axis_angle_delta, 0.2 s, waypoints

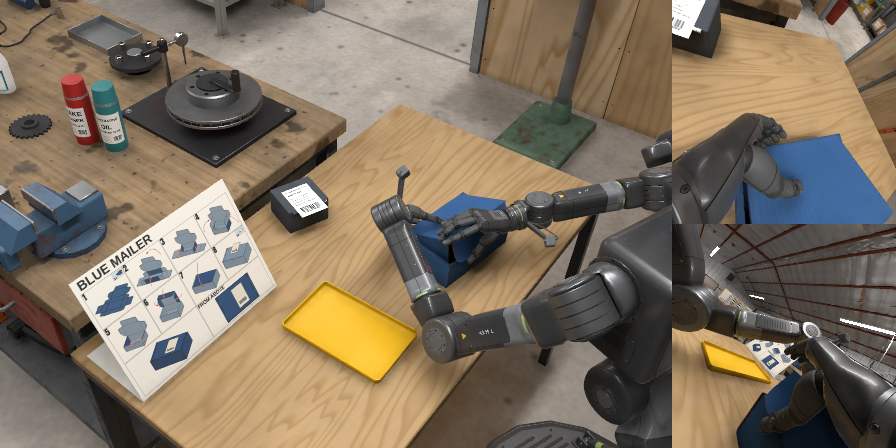R 423 137 919, 14 75 -65, 13 63 76, 96, tips 16 -12 122, 21 106 124, 4 106 125, -12 107 122, -27 102 103. L 568 116 896, -19 -85 -49, -86 -10 50, 70, tips 15 -5 124, 21 -89 126, 4 -89 125, -12 -90 121, -27 -91 109. Base. Camera -438 1005 2093, 63 -39 -68, -52 -85 0

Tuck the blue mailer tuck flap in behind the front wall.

right position: 1.8 0.4 2.0; rotation: 0.13 -0.53 0.84 1.2; thumb: -0.2 0.5 0.1; middle: 0.0 0.0 0.0; ring: 0.0 -0.1 0.0; little: 0.0 0.2 -0.2
left position: 0.4 0.0 0.2; rotation: -0.48 0.78 0.40 5.0; gripper: 6.9; thumb: 0.0 0.0 0.0; index: 0.0 0.1 0.0; middle: 0.0 0.0 0.0; ring: 0.0 0.2 0.0; little: -0.1 0.1 0.1
